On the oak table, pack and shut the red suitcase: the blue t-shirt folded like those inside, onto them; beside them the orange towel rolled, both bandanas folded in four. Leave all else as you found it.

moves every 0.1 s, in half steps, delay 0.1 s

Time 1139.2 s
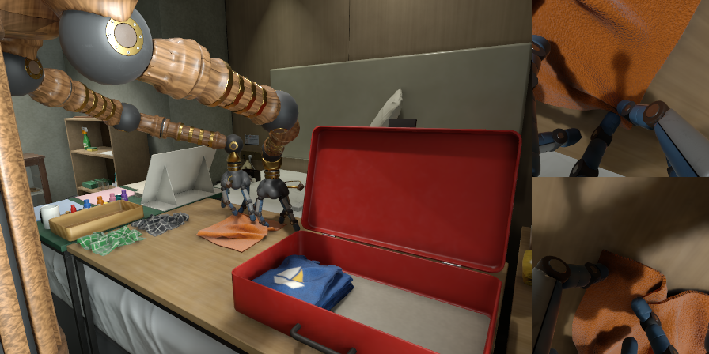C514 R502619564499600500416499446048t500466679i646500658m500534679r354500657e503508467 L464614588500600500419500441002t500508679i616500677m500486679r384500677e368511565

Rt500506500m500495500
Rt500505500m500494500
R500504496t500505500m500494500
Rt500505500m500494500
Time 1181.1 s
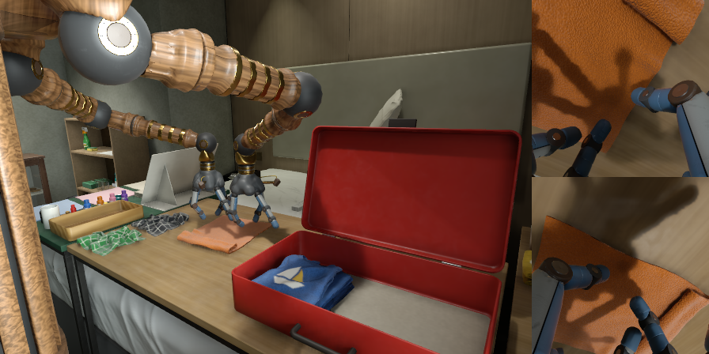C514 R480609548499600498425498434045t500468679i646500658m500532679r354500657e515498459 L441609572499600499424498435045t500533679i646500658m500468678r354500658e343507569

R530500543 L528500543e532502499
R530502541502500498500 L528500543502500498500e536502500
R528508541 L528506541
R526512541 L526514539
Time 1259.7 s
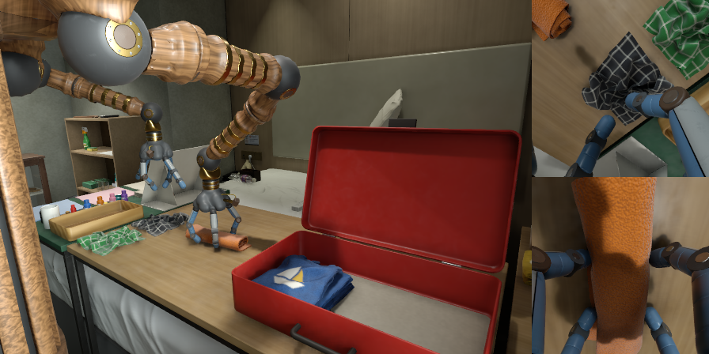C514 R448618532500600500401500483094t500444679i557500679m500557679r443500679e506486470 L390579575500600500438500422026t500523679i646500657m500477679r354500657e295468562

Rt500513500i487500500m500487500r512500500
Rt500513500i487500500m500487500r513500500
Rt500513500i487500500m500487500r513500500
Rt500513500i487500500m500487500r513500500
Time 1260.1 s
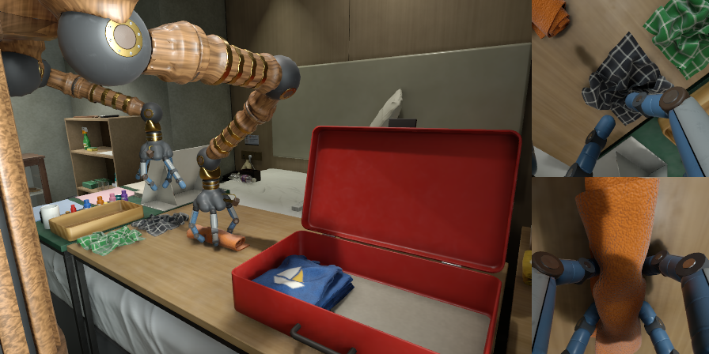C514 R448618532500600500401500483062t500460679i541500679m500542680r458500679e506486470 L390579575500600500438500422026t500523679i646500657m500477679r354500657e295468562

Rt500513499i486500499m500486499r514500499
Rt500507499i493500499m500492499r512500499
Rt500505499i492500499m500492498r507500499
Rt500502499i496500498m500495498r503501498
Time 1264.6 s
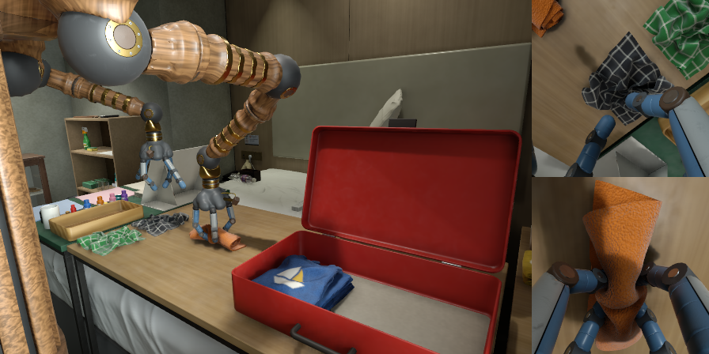C514 R448616532500600500401500483030t500476678i526501678m500525678r475499678e506485470 L390579575500600500438500422026t500523679i646500657m500477679r354500657e295468562

R500460496
R500458496e504472498
R500456496502502500500e504470498
R500456496e504474498
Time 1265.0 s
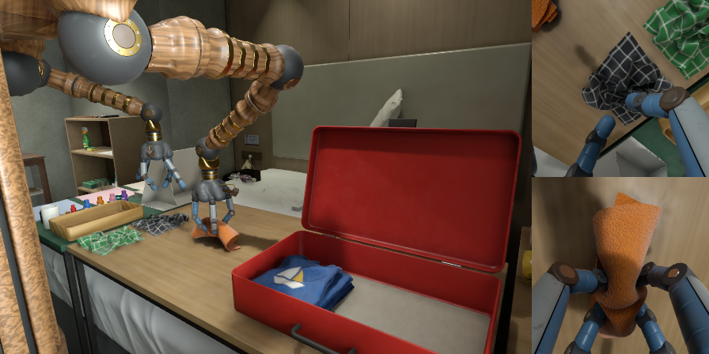C514 R448607532500600500401500484030t500476678i526501678m500525678r475499678e508478469 L390579575500600500438500422026t500523679i646500657m500477679r354500657e295467562

R500458494500504500500e508476494
R502458490500506500500e506476494
R505458486500506500500
R503460484498506500500
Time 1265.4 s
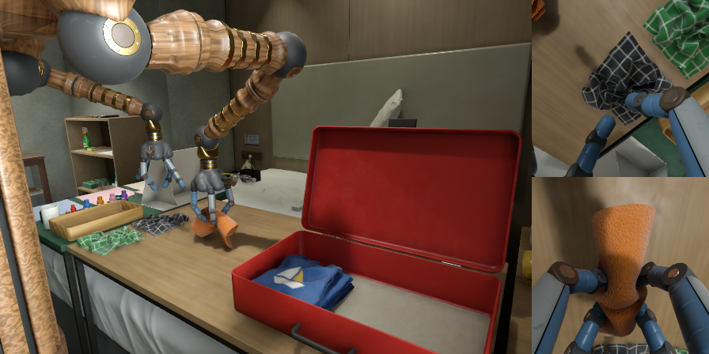C514 R448598531500600501401501488030t500476678i526501678m500525678r475499678e510472467 L390579575500600500438500422026t500523679i646500657m500477679r354500657e295468562

R503458482498506500500
R505462480500506500500
R507464476500506500500e511472486
R505464474500506502500e511472486
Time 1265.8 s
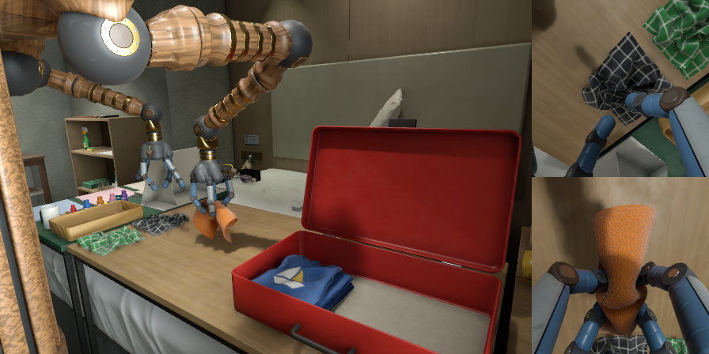C514 R449590527501600501400501492029t500476678i526501678m501525678r475499678e513465464 L390579575500600500438500422026t500523679i646500657m500477679r354500657e295468562

R505464474500506502500
R507464474500506500500
R507470474498506500500
R505474478
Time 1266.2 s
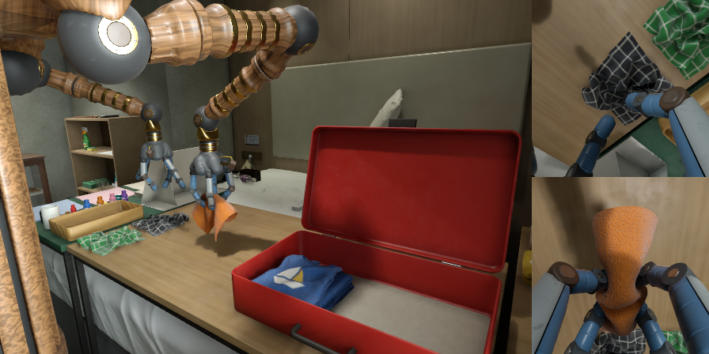C514 R451582522500600501400500497029t500476677i526501678m501525678r475499678e517459459 L390579575500600500438500422026t500523679i646500657m500477679r354500657e295467562

R503480482500502500500
R503486486500502500500
hold
R502496496
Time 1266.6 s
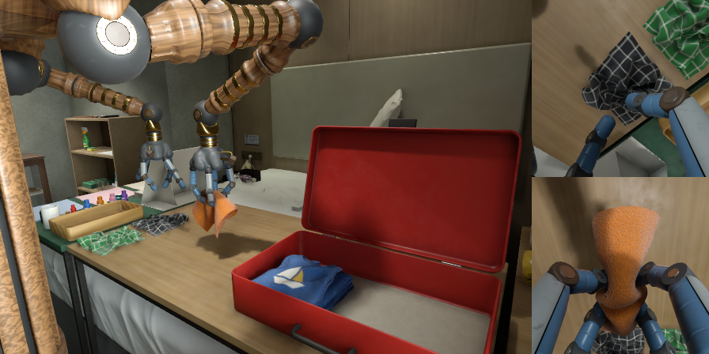C514 R451580519500600500400500498029t500476677i526501678m501525678r475500678e518457457 L390579575500600500438500422026t500523679i646500657m500477679r354500657e295467562

hold
R500498498500502500500
hold
hold
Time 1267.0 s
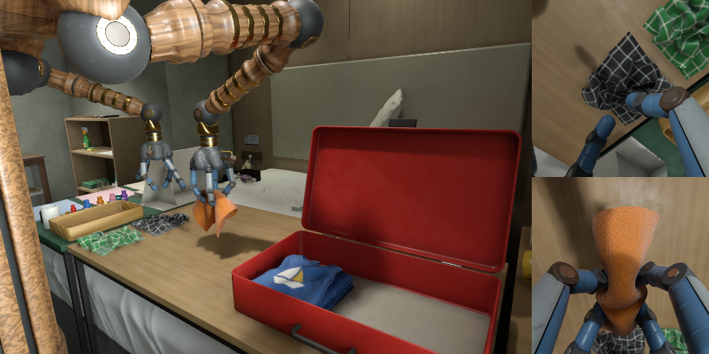C514 R451579519500600500400500499029t500476677i526501678m501525678r475500678e518457457 L390579575500600500438500422026t500523679i646500657m500477679r354500657e295467562

hold
hold
hold
hold
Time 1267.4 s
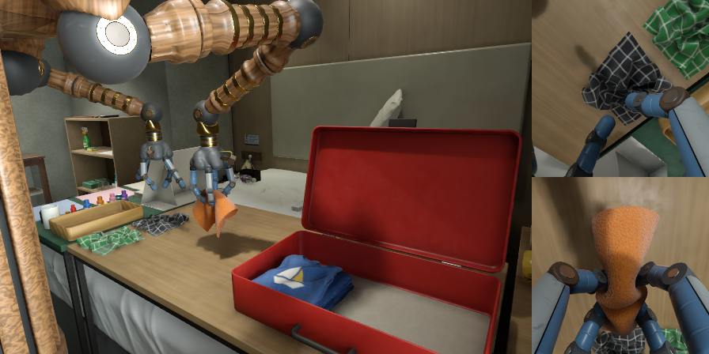C514 R451579519500600500400500499029t500476677i526501678m501525678r475500678e518457457 L390579575500600500438500422026t500523679i646500657m500477679r354500657e295467562

hold
hold
hold
hold
hold
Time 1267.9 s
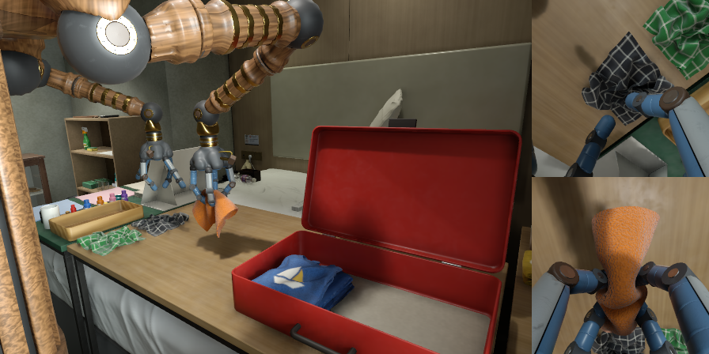C514 R451579519500600500400500499029t500476677i526501678m501525678r475500678e518457458 L390579575500600500438500422026t500523679i646500657m500477679r354500657e295467562

hold
R504492490500502500500
R509484480500504500500e507486488
R513474473500508500500e513476479
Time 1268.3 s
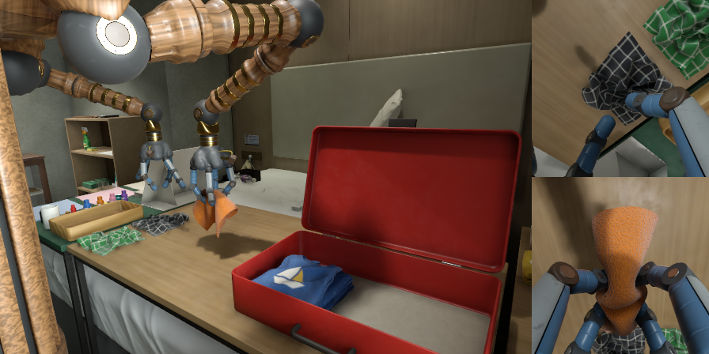C514 R452578518500600500400500500029t500476677i526501678m501524678r475500678e519455456 L390579575500600500438500422026t500523679i646500657m500477679r354500657e295468562

R516468465500510502500e517474471
R524462457500512502500
R528460453500514500500
R530460451500514500500
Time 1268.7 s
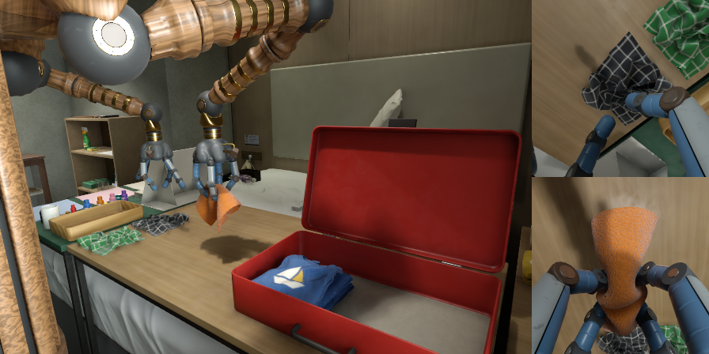C514 R457570509500600501400500509028t500477677i526501678m502524678r475500678e524448447 L390579575500600500438500422026t500523679i646500657m500477679r354500657e295468562

R530466449498514500500t500506498
R535474446498516500500e537498442
R537480446500518502500r509500496e541508434
R541484444500518502500i488499495r510500496e533500435
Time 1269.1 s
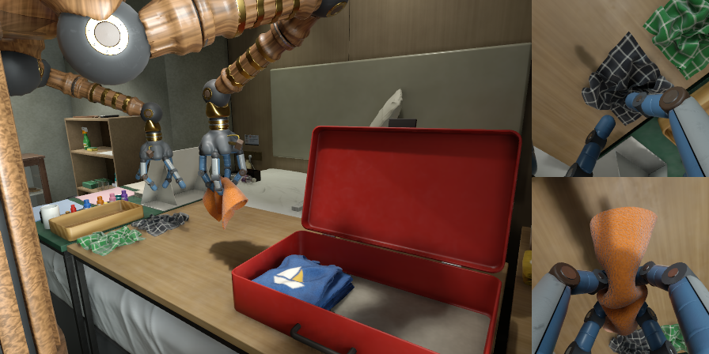C514 R465564498500600501402500521027t500477678i527501678m502524678r475500678e531445433 L390579575500600500438500422026t500523679i646500657m500477679r354500657e295468562

R541488446498520500500m498491496
R543490446498520500500
R544490448500520500500i488500495r509500496e529506429
R544490448500520500500m497492496r508500496e534524423
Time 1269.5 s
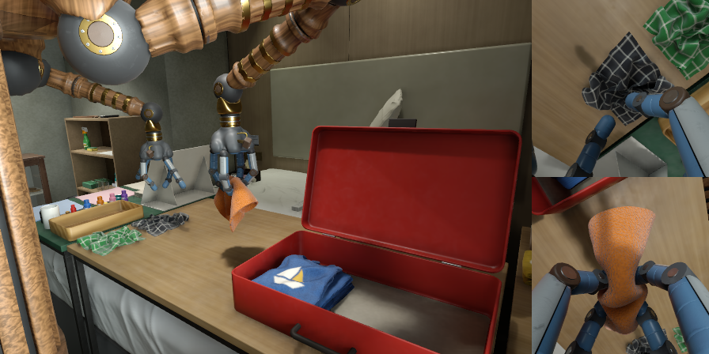C514 R474562487500600501406499535026t500477678i527500679m503523677r476500678e538443418 L390579575500600500438500422026t500523679i646500657m500477679r354500657e295468562

R544492448498520500500i489500496m497493497
R546494448498520500500t500504498r507500497
R546494450500518500500m497494497
R546494450500518500500i490500495r506500497e507486432
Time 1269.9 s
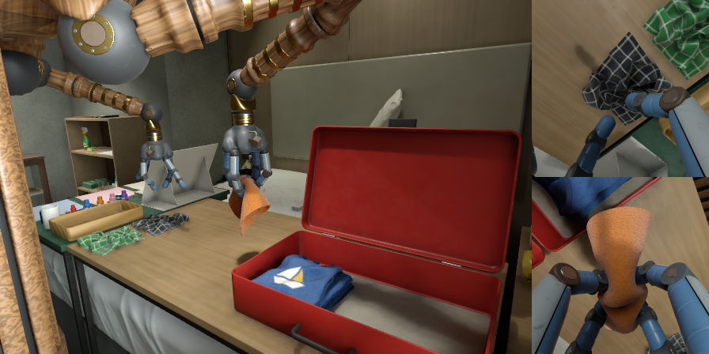C514 R484560476499600500412499548026t500477678i527500679m503523677r476500678e542444402 L390579575500600500437500422026t500523679i646500657m500477679r354500657e295468562

R546494450500520500500i490500496m497494498
R548494450500520498500t500503499i491500496m497495498e507502428
R550496450498518498500r506500497e514526419
R548498450498518500500e510526420
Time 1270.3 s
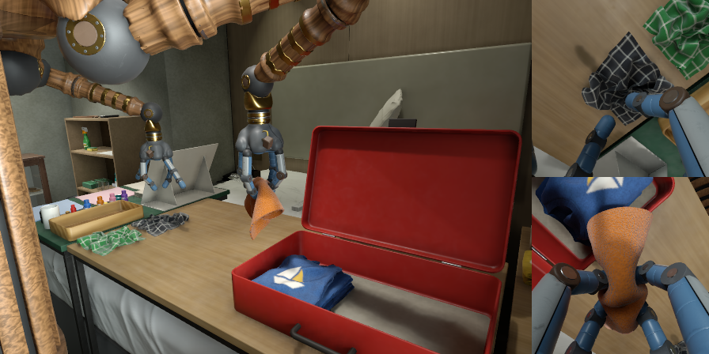C514 R495559466500600500420500560027t500477678i527500679m503523678r475500678e544444384 L390579575500600500438500422026t500523679i646500657m500477679r354500657e295468562

R548498448500520500500m497495498r505500498e499508426
R548498450500520500500i492500497m497496498e493496432
R546498452500520500500t500502499r504500498e491494436
R546498452500520498500i493500497m497497499e489494439
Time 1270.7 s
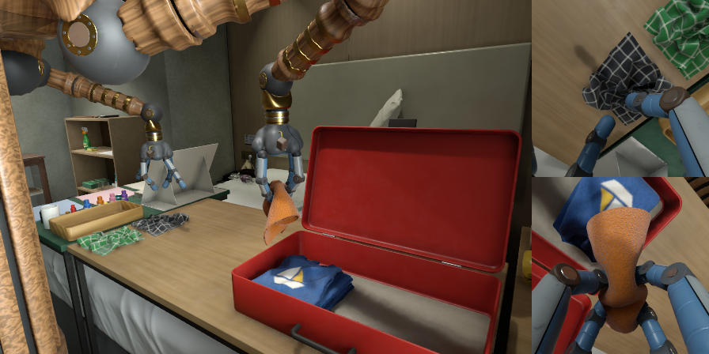C514 R506559455499600500430499571027t500477678i528499680m503524678r475500678e543445368 L391579575500600500438500422026t500523679i646500657m500477679r354500657e295468562

R544498454498518498500e491494444
R527500471498510500500r504500499e495498468
R508500490500504500500e498498496
hold
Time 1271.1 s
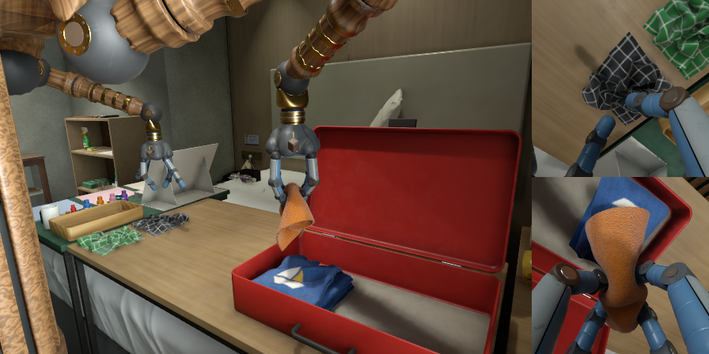C514 R512559449500600500436500577028t500477678i528499680m503524678r474500679e541444359 L391579575499600500438500422026t500523679i646500657m500477679r354500657e295468562

Ri493501497
R498498498i494501497r503500498
Rt500501500m497497499
Ri494500498m497498499
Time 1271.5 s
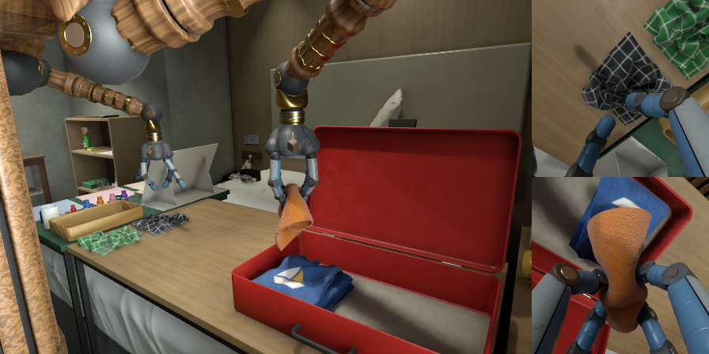C514 R512559449500600500436500577028t500477678i528500679m503524678r474500678e541443359 L390579575499600500438500422026t500523679i646500657m500477679r354500657e295468562

R506498492500502500500m497497499
R525500475500510500500t500502499
R542500460500516500500m497498499r503500499
R550500452500518500500t500501499i495500497
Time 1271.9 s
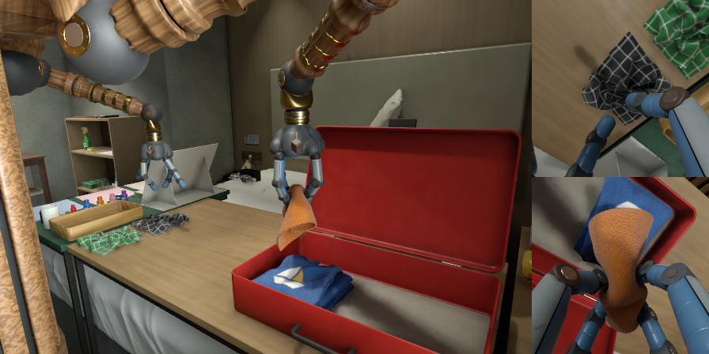C514 R517559445500600500441500581028t500477678i528500680m503525678r474500678e539443353 L391579575499600500437500422026t500523679i646500657m500477679r354500657e295468562

R550500452500520500500i495500498e482494449
R550502454500520500500e482494455
R552500456500518500500t500503499i493500497m497496498r505500498e482496455
R550500456500518498500t500504498i491500496m497494497r507500497e484500459
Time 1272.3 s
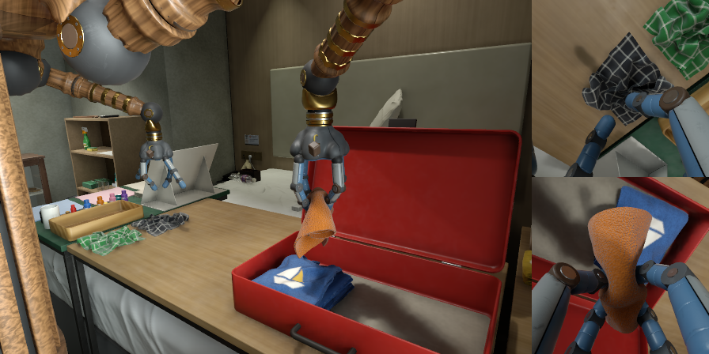C514 R529560435499600500453499588029t500477678i528500680m503525678r474500679e535442341 L391579575499600500438500422026t500523679i646500657m500477679r354500657e295468562

R550502454500518498500e484500463
R550502454500520500500t500503499m497495498e484502465
R552502454500520500500e483504467
R550504456500520498500m497495498e485504471
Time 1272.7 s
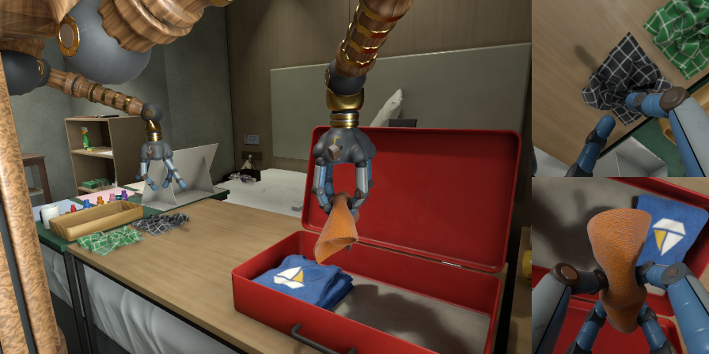C514 R540560425500600501466499594027t500478678i527500679m503524678r475500678e530443332 L391579575499600500438500422026t500523679i646500657m500477679r354500657e295468562

R550504456498520498500r505500498e489504477
R550502456498520500500t500502499i493500497m497497499r504500498e489506475
R548504456500518500500t500501499e489508477
R548512456500514498500t500501500i494501498r503500499e491512480
